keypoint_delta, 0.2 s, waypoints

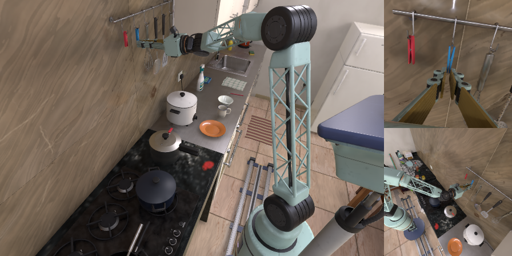R -230 439 1202, -92 18 36, 37 0 93, 9. Base. Camera 1160, 5 64 77, 100 -8 0

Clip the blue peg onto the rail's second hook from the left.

R500492500498499496502499504 B500500500
